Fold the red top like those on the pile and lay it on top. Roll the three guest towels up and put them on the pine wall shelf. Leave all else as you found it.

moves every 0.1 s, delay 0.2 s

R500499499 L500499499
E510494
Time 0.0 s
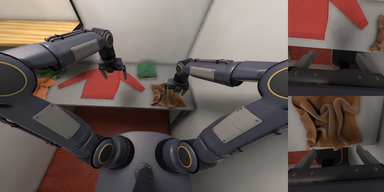C558 R548631339500600500600500495110e574531277 L456605350500600500600500496110e428529279 E503557

E535478
E569456
E600435
E618423
E617424
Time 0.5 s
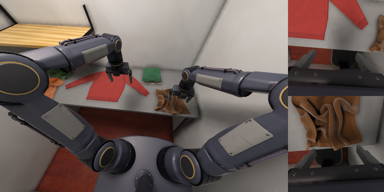C550 R570634323500600500597500474110e582534258 L482608354500600500597500474110e440532291 E515550

E597437
E562460
hold
hold
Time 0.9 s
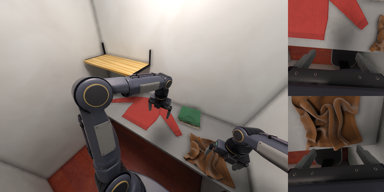C534 R602640281500600500577500436110e587540216 L536614346500600500577500436110e471538306 E540534

hold
hold
hold
hold
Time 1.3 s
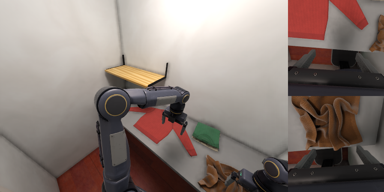C532 R605641276500600500574500433110e586541212 L541615344500600500574500433110e474539306 E542532

hold
B500505500
B501514500
B502525500
B503535500
B504545501
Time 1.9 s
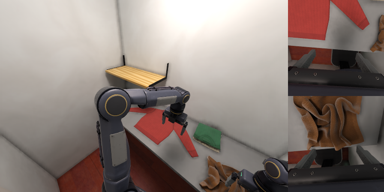C532 R604641277500600500574500433110e586541213 L541615344499600500574500433110e474539307 E542532

B504552501
B504558500
B505564500
B505568501
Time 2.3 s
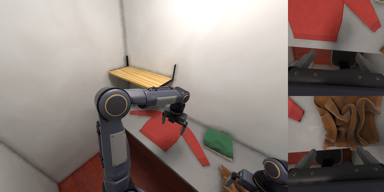C532 R605641277500600500574500433110e588541210 L541615344500600500574500433110e476539304 E542532

B505571501
B505574501
B506572500
B506571500
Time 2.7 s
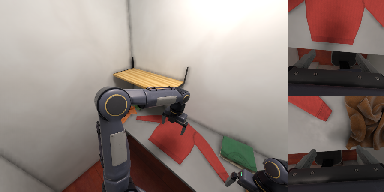C532 R605641276500600500574500433110e589541210 L541615344500600500574500433110e477539304 E542532

L499500500 B505565500
B504561501
B504554501
B504546501
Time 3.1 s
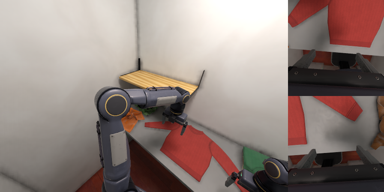C532 R605641276500600500574500433110e586541212 L541615344500600500574500433110e475539306 E542532

B503538500
B502527500
B501518500
hold
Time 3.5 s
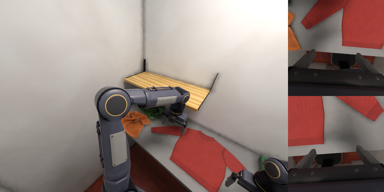C532 R605641276500600500574500433110e587541211 L541615344500600500574500433110e476539305 E542532

hold
hold
hold
hold
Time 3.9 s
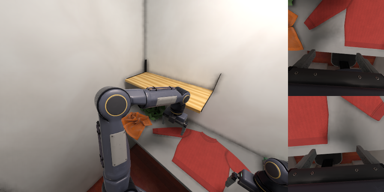C532 R605641276500600500574500433110e586541213 L541615344500600500574500433110e474539307 E542532

E497501
E480510
E449524
E414541
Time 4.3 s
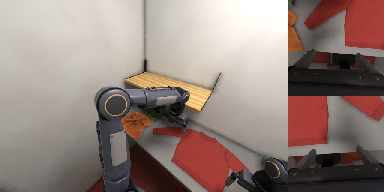C533 R604641278500600500575500434110e586541214 L539615345500600500575500434110e473539306 E541532

E387554
E375559
E384555
E409543
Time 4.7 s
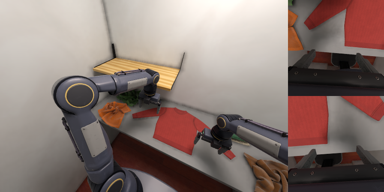C544 R575636317500600500595500468110e584536251 L490610353500600500595500469110e444534292 E518543

E444527
hold
hold
hold
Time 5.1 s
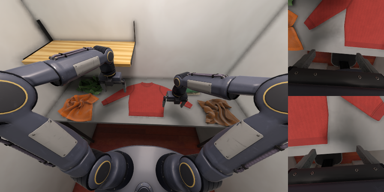C552 R543633339500600500600500500110e572533279 L451607347500600500600500500110e426531274 E500552

hold
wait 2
R517502505500505500492 L486510500503496501492
R533505512500509500483 L473520502505492501483
R541507515500512500500 L465526503506489501500
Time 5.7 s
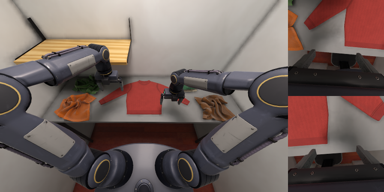C552 R545633340500600500600500498110e572533279 L449608347499600501600501502110e426531274 E500552

R537507514500511500475 L467524504506489501475
R537507514500512500500 L467525504507489502500
R535507513500512500488 L469524505507489502489
R532508512501512499500 L472524505506489501500
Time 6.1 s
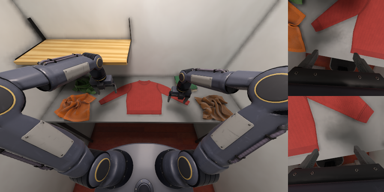C552 R559636345500600500599500484085e575535282 L437618348498600508599501515085e423531271 E500552

R530509512501511499491 L473524506506489501492
R527510512500511500500 L476523506506489502500
R525510511500512500492 L477523507507489502491
R521509510500512500500 L480522507507490502500
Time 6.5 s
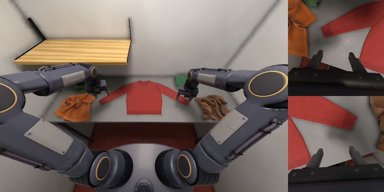C552 R572640351500600500595500468068e577538287 L425628351494599516595501531069e422532274 E500552

R519509509501511500494 L481522506506489501494
R517511509501510500500 L484522507505490502500
R515511508500509499494 L485521508504491502494
R514512508500508500500 L486521509504492503500
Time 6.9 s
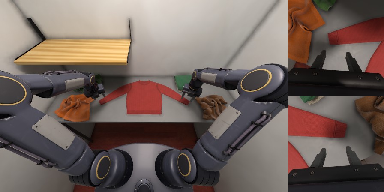C552 R580644355500600500588500453054e578541291 L417637354489597523589500545054e422534278 E500552

R513513508500508500494 L486521510504492503494
R512514506500508500500 L488521511504491503500
R510514506500508500494 L489520512504491502494
R508515506501508500500 L491520512504491502500
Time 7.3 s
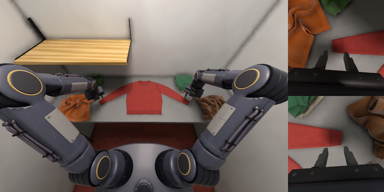C552 R586649359500600500582500443042e579545297 L411646358482595526583501555042e425537287 E500552

R506514505501507500500 L493518511504492502500
R503509503500504500500 L496511507
L498503502
hold
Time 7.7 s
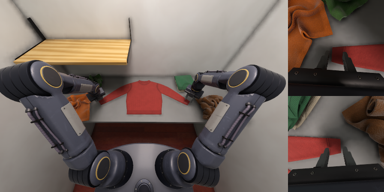C552 R589655361500600500576500435036e580548300 L408655363476593528576500565036e429540296 E500552

hold
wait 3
R500498498
hold
L500499498
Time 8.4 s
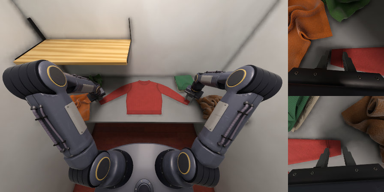C552 R589656361500600500575500434036e580548301 L408655363476593529576500565036e429540296 E500552

hold
hold
R500506499 L500506500
R500512500 L499513500
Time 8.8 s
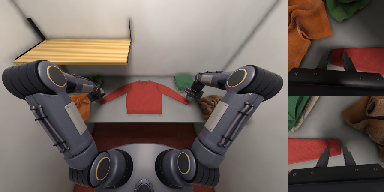C552 R589655361500600500575500434036e580548300 L408655363476593529576500565036e429540296 E500552

R501515500 L499515499
R501512499 L499511499
R500509498 L500508499
R500506499 L500506499
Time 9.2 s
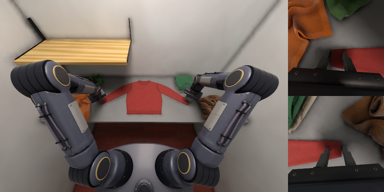C552 R589661361500600499575500434036e581550303 L407660363476593529576500565036e430543299 E500552

R500504499 L500504499
R500502499 L500503499
hold
hold
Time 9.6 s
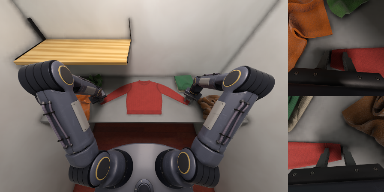C552 R589662361500600500575500434036e581551304 L407661363476593529576499565036e430544301 E500552

R500502499500501499494 L500502499499500501495
hold
hold
L500502499500500500500
hold
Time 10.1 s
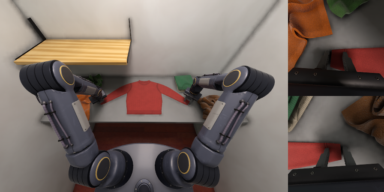C552 R589662362500600500575500434031e580551304 L407661363476593529576500565036e430544301 E500552

L499502498
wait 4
R500502499500500500494 L499502499499500500493
R499502500 L500502499
R498501500499500499490 L501502500499499501490
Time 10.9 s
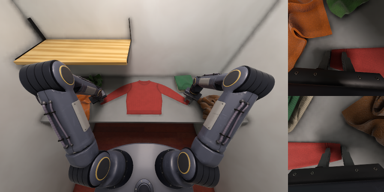C552 R589662362500600501575501434030e581551304 L408661364476593529576499565031e430543301 E500552

R497501501 L502502501499499501490
R498501501499499500492 L502502500499500500490
R497502501500499500500 L502502501
R497501501500500500494 L501502500500500500494
